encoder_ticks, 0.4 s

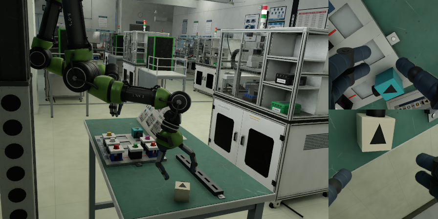R joints 31 1 86 -12 -104 -12, 409 -452 107, 30 -23 -93, 90 -26 35, 76, tips 0 -47 145, 12 46 147, -12 46 147. L joints -11 -23 110 -36 -71 -110, 343 226 130, -1 -3 -100, 62 78 -3, 30, tips 0 24 146, 12 -23 147, -12 -23 147. Torso joints 836. Base. Camera 17 -1213 530, 38 89 -24, 93 -37 7
2403,2054,3032,1917,863,1909,76,0,-47,145,12,46,147,-12,46,147,1919,1783,3305,1642,1239,798,30,0,24,146,12,-23,147,-12,-23,147,836,0,0,2048

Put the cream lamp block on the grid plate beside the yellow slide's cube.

2396,2287,2625,2020,784,2005,76,0,-47,145,12,46,147,-12,47,147,2185,1916,3198,1609,1137,892,30,0,24,146,12,-23,147,-12,-23,147,836,0,0,2048
